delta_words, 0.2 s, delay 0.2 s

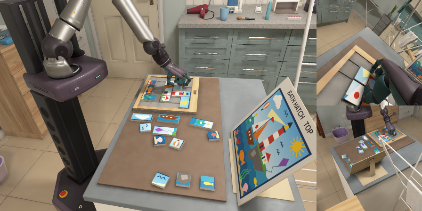R 67 555 923, 0 100 0, 98 0 -19, 24, tips 17 20 107, 17 73 108, 7 45 63, -10 42 56, -22 41 51. Camera 579, -3 58 81, 100 5 0

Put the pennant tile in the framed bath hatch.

R left 2 up 19 near 6 open 32t499478517i499530517m500499506r500499506l501498505
